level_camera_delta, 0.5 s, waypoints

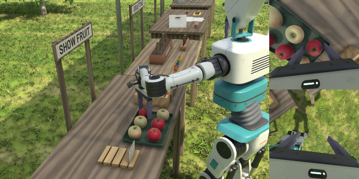R 624 599 1928, 0 100 0, 82 0 57, 128. L 20 886 1462, 0 100 0, -47 0 88, 86. Base. Camera 926, -2 45 89, 100 4 0

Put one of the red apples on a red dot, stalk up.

R500500500 L500502500500500500476
